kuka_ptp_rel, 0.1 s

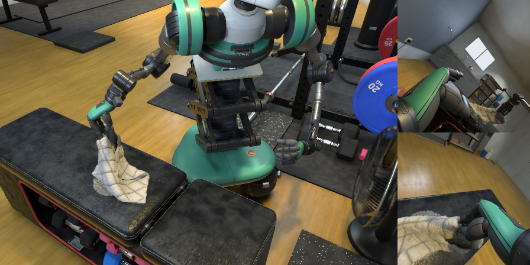R joints -21 11 51 140 9 -92 69, 249 -538 613, 7 1 -100, -8 -100 -1, 0, tips 16 35 125, 22 49 125, 3 47 124, -12 47 121, -28 49 109. L joints 15 40 -39 85 -8 62 113, 388 76 568, -21 -96 17, -95 16 -29, 96, tips 15 12 123, 21 -106 124, 4 -106 125, -13 -107 122, -28 -104 102. Torso joints 58. Camera 1169 -402 1268, -78 19 -59, 23 97 1

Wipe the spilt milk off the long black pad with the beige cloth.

R: PTP_REL {A1 -3.48, A2 0.48, A3 -1.23, A4 -0.83, A5 0.37, A6 3.29, A7 2.98}
L: PTP_REL {A1 -0.03, A2 0.06, A3 0.04, A4 0.16, A5 0.01, A6 -0.09, A7 0.00}
